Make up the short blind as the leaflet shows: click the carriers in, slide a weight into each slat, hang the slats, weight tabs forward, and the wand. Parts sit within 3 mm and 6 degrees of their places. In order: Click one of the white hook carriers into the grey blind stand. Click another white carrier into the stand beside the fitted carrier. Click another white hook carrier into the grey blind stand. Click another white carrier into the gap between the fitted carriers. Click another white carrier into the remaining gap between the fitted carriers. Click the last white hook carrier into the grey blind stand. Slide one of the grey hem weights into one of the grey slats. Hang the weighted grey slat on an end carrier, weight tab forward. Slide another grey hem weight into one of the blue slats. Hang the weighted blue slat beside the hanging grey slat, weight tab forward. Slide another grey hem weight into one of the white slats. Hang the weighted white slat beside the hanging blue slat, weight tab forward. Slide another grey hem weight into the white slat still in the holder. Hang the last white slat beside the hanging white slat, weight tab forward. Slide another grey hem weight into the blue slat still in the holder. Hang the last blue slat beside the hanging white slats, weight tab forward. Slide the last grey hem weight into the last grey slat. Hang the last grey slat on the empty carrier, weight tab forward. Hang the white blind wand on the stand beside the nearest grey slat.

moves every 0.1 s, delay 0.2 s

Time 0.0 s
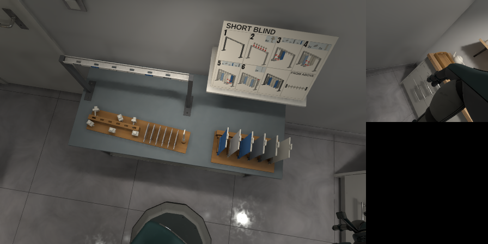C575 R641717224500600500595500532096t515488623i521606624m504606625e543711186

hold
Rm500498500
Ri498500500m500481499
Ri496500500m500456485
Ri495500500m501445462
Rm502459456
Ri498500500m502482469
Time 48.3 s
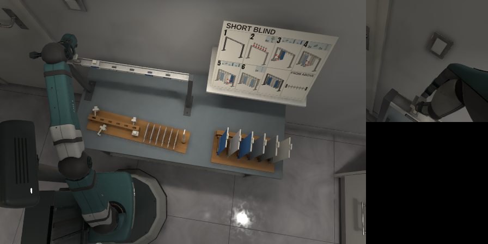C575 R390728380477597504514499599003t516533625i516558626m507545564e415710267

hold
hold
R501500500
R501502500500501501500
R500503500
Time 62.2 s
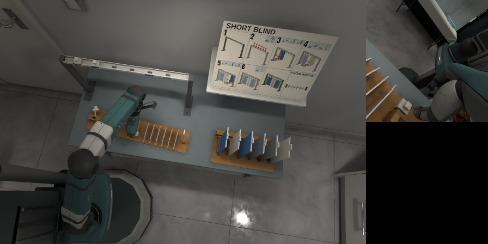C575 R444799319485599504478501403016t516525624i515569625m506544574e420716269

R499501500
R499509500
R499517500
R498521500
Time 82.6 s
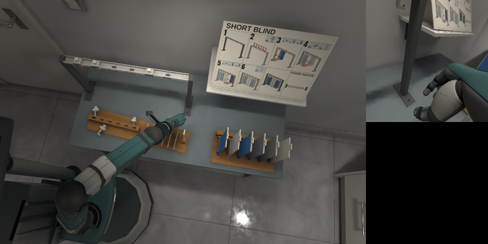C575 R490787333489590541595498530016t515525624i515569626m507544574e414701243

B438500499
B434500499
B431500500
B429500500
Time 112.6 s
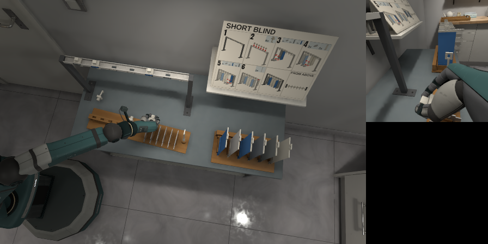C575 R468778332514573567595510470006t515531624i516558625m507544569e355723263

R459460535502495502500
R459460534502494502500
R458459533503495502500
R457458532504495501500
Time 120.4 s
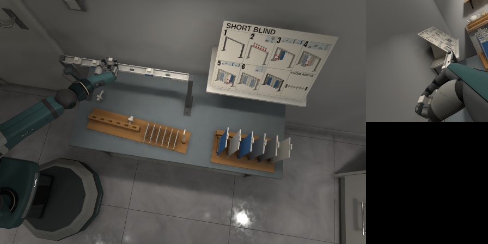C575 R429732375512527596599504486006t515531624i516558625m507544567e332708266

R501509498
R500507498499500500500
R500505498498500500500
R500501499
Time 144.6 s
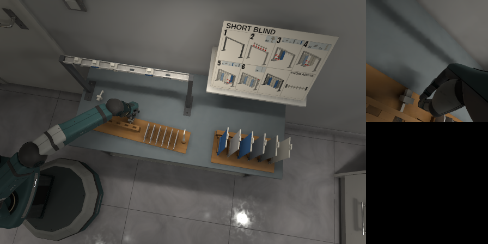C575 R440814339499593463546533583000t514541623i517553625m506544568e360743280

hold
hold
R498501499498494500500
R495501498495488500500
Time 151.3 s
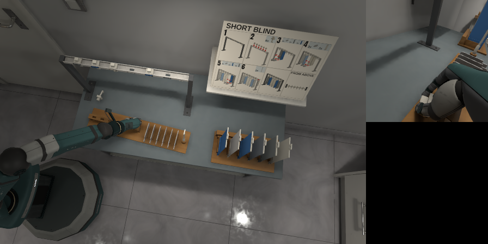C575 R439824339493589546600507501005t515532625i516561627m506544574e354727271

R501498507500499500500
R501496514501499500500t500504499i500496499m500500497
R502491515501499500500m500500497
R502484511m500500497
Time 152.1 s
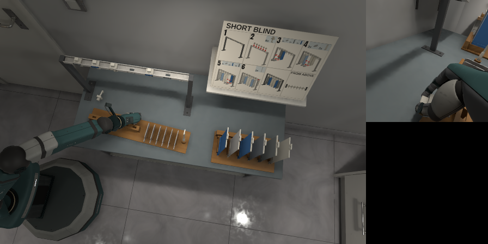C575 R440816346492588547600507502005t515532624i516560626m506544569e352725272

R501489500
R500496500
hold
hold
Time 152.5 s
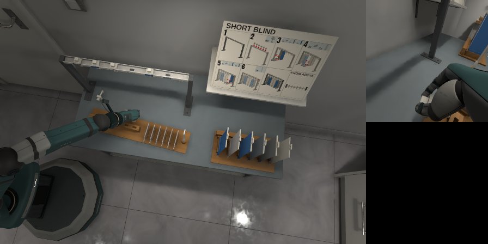C575 R440808346492588547600507502005t515532624i516560626m506544569e350723270

hold
B501500500
B509500500
B523500500
B539500500
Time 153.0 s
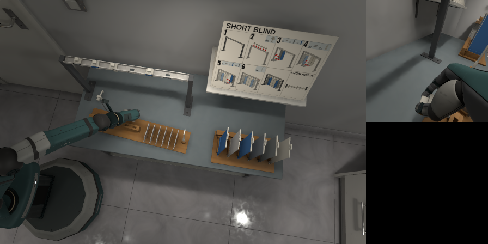C575 R440808346492588547600507502005t515532624i516560626m506544569e351723270

B550500500
B554500500
B551500500
B543500500
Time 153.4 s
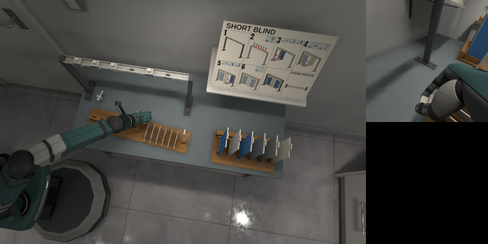C575 R460808342492588547600507502005t515532624i516560626m506544569e371723267

B530500500
B514500500
hold
hold
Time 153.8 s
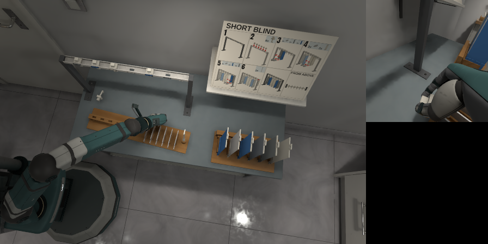C575 R474808341492588547600508502005t515532624i516560626m506544569e384723265

hold
hold
hold
R494489504501500500500
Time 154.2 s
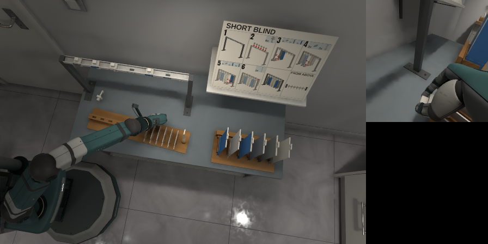C575 R473808341492588547600507502005t515532624i516560626m506544569e384723265

R488477508503500500500
R482462512505501499500
R478452514507501499500
R477445515509502498500
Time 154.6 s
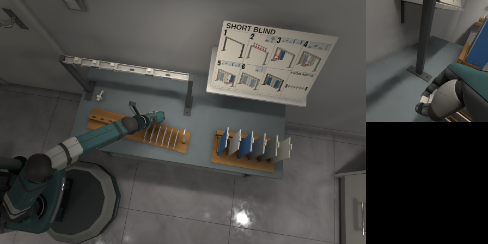C575 R469799344493586551600507502005t515532624i516560626m506544569e379718264

R477441516511503497500
R479439515513503497500
R480439515513503498500
R481439515514503498500
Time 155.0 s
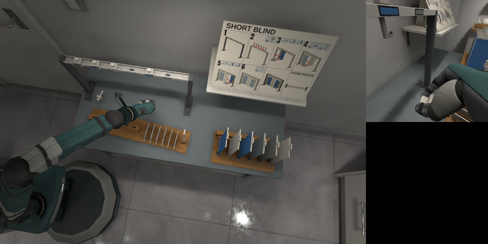C575 R461777349497579562600504500005t515532624i516560626m506544569e371711260

R482441516515502498500
R483442519516502498500
R485445522517502499500
R489452528519502500500
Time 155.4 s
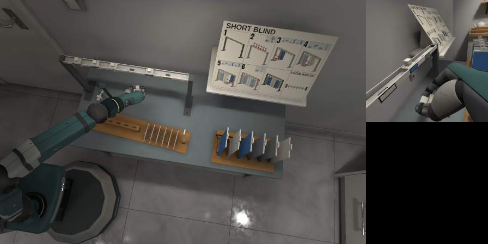C575 R453750356502564577600501496005t515532624i516560626m506544569e361704255

R494459532520502501500
R498470533518501502500
R500480530515501502500t501505499i501495499m500500499
R501488523512500501500t501506498i501495498
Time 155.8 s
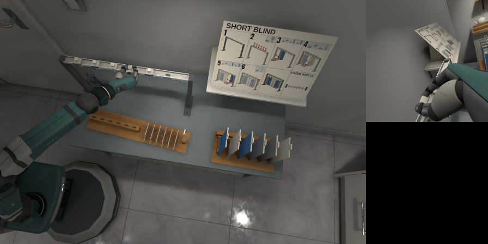C575 R449730369505541591600504493005t515532624i516560626m506544569e358703256

R501493516509500501500t501507498i501494498m500500498
R500496508m500500498
Rt501504499i501496499m500500499
hold
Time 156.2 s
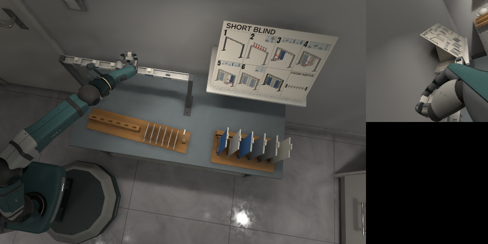C575 R450724378504526596600507494004t515533624i516560626m507544567e361707262

Rm500500501
R500500500i500495499
hold
hold
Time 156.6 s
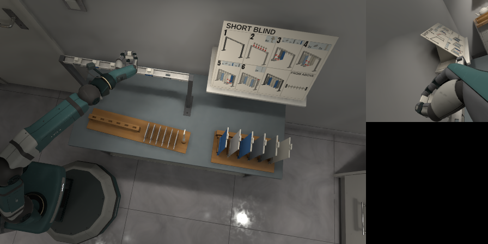C575 R450724378504526596600507494004t516533624i516560626m507544567e361707262

hold
R499500500
hold
R500499500
hold
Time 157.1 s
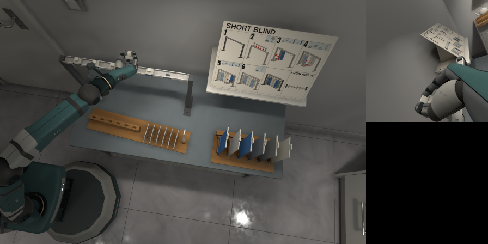C575 R449724378504526596600507494004t516533624i515560626m507544567e361707262

R500506499501500500500
R500516497503501499500
R499518493503501499500
R498512488502501500500
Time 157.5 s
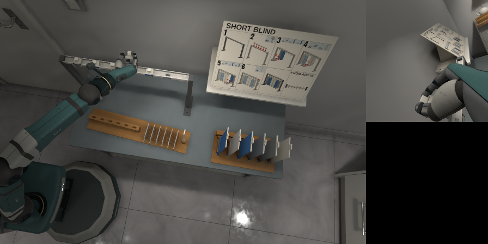C575 R449725378504525597600507494004t516533624i515560626m507544567e361707262

R497503484501501500500
R497498481500502500500
R496498480
R496499481499502500500t498505499
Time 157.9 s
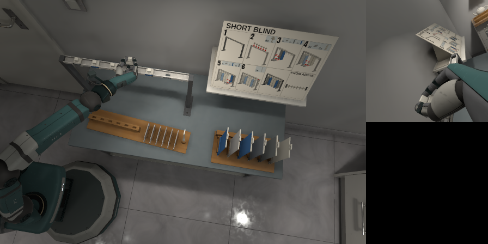C575 R449730373506522597600506492005t517532624i516560626m507544567e358704258

R498499488499501500500
R501495500t499506499i501494498
R502492508499499500500i501493498m500500499
R501490509i501494498
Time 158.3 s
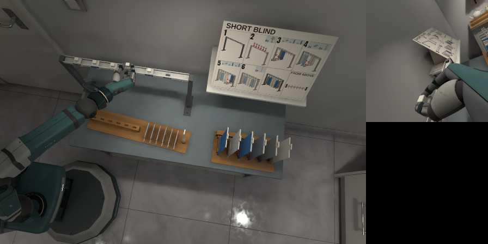C575 R448728367508522597599506491004t516533624i516560626m507544567e356702254

R500492505t500504499i500495499
R500496502
Rm500500501
Ri501495498
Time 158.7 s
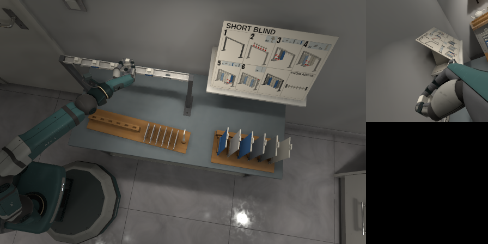C575 R448725370507523597599506492004t515533624i516560626m507544567e357703256

hold
R504500499503501499500
R512500497507502499500
R519500496511504499500
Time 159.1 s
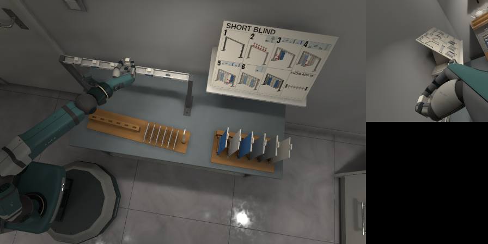C575 R448725370507523597599506492005t515532624i516560626m507544568e357703256

R523500495513504499500
R522500495513504499500
R517500495510503500500
R511500497506502500500
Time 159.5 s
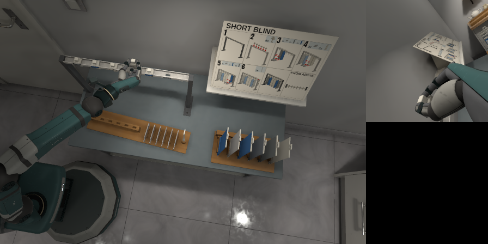C575 R456724369512506599599506487005t515532624i516560626m507544568e362705258

hold
hold
R500499499
hold
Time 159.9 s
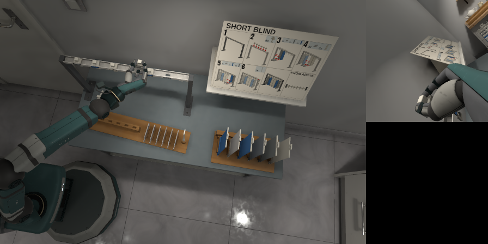C575 R460724368514499599599507486005t515532624i516560626m507544568e363706259

hold
B499500500
B490500500
B477500500
B467500500
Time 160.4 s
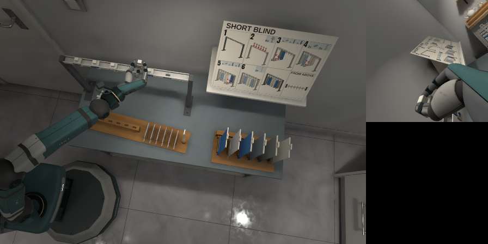C575 R460724368514499599599507486005t515532624i516560626m507544568e363706259

B468500500
B481500500
hold
hold
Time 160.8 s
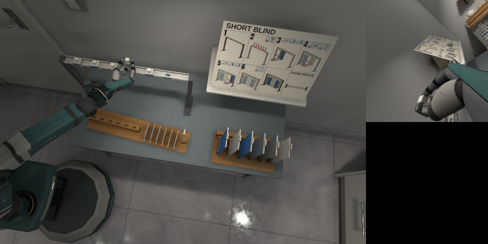C575 R446723370514499599599507486005t515532624i516560626m507544568e350706261

hold
hold
hold
hold
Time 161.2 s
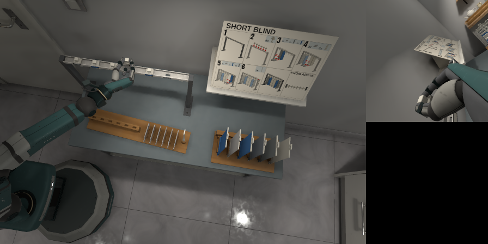C575 R447724370514499599599507486005t515532624i516560626m507544568e350706261

hold
R500501502495500500500
R501502503490499501500
R501502504488499501500
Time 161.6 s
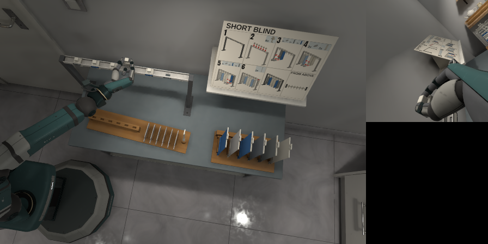C575 R448724370514500599599507486005t515532624i516560626m507544568e350706261

R501502504488499501500
R501505503491499501500
R501508502495499500500
R501510501
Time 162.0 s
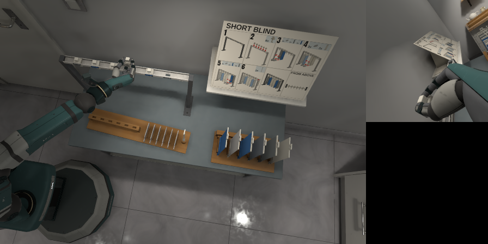C575 R448726372512518598599506486005t515532624i516560626m507544568e351707262

R500510500
R500508499
R500505499
R500504500
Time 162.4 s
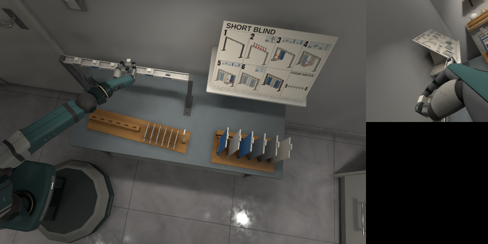C575 R448730372512519597599505487005t515532624i516560626m507544568e351707262

R500504500
hold
hold
hold
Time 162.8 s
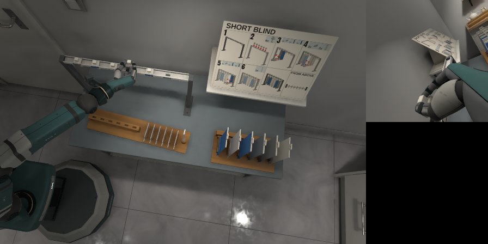C575 R448732372512519597599505487005t515532624i516560626m507544568e352708263

R500503500497500500500
R500507500495499500500
R500509499496499500500
R500509497497500500500
R500506496497500500500t500505498i500496499
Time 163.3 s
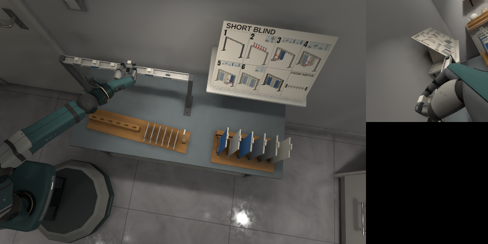C575 R448733372512523597599504487005t515532624i516560626m507544568e352708263

R500503496497500499500
R500501497
R501499498499500500500t500504499i500497499
Rt500501500i500499500
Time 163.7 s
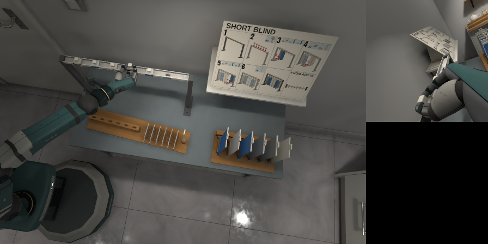C575 R448736371512527596599503487005t515533624i515560626m507544568e352707262

R500499500t500499500i500501500
Rt500497500i500503500
Rt500495500i500504499
hold
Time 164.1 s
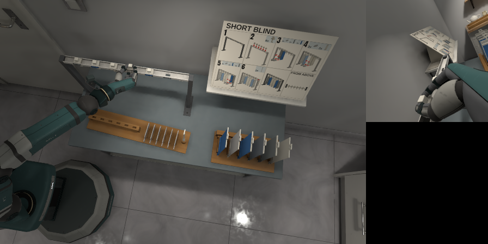C575 R448736370512528595599503487006t515532624i515561626m507544568e352707262

Rt500498500i499504500m500500502
hold
R500499499i500501500m500500502
R500495499503501500500m500500502
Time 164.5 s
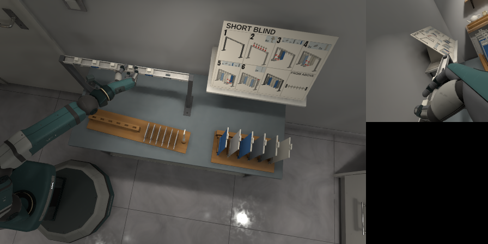C575 R448736370512528595599503487012t515528624i515565625m507544568e352707262

R500491499505501501500
R500490499506501501500m500500502
R500491499505501500500m499500502
Rm499500502
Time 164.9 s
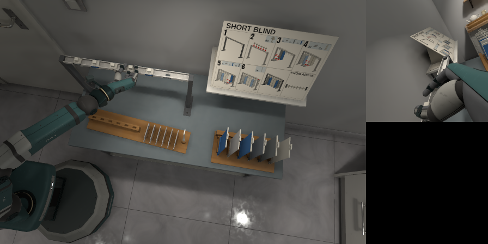C575 R449733370512524596599505486012t515528624i515566625m507544571e351707262

R500498500501500500500m500500502
hold
hold
Rm500500501 B499500500
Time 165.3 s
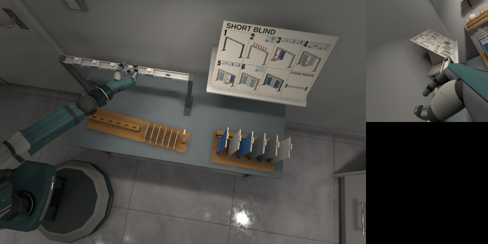C575 R449731370513520597599505486012t515528624i515566625m506544573e351707262

B490500500
B476500500
R497499500 B464500500
B462500501
B472500501
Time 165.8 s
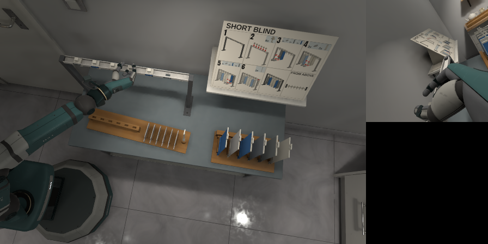C575 R442732371513520597599505486012t515528624i515566625m506544574e342707263

B488500500
hold
hold
hold
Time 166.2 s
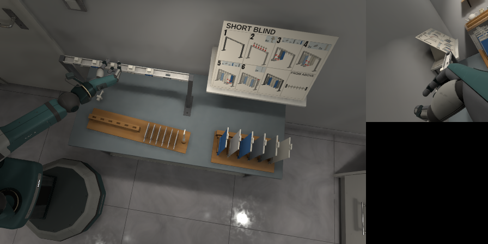C575 R432731373513520597599505486012t515528624i515566625m506544574e335707264

hold
hold
hold
hold
